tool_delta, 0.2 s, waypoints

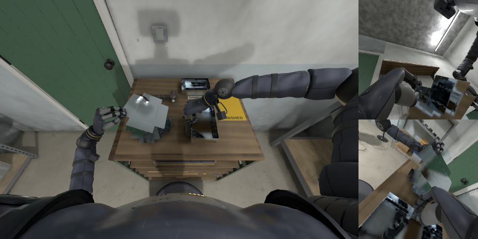R 59 492 323, 0 100 0, -100 0 4, 1, tips 15 38 125, 24 54 126, 6 54 126, -10 40 66, -22 39 60. L -233 400 301, 86 3 50, -3 100 -1, 0, tips 15 -42 122, 23 -54 125, 6 -54 125, -10 -43 56, -22 -42 51. Base. Head 0 56. Camera 615, 0 83 56, 100 0 0

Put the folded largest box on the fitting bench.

R491490474501500499499t503527487i497487494m499487492r500500497l501500498 L500499500500500500500t505468482i495522488m499521486r501501500l500500500 B500500500 E504496
